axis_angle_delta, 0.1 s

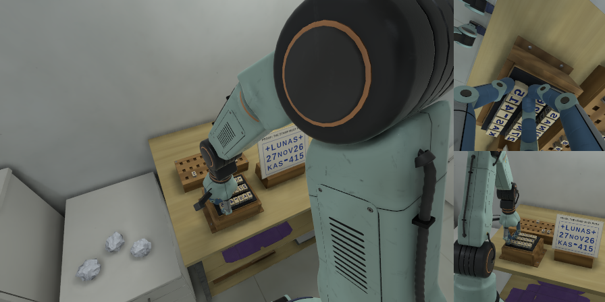R 375 54 104, 7 0 -100, 100 1 7, 13, tips 0 -30 147, 6 3 147, -6 3 147. Base. Camera 46 177 705, 63 -28 -73, -41 -91 0

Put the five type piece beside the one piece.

position: 0.0 0.0 0.0; gripper: 1.8; thumb: 0.0 -0.5 0.0; index: 0.1 0.2 0.0; middle: -0.2 0.2 0.0
base: 0.0 0.0 0.0
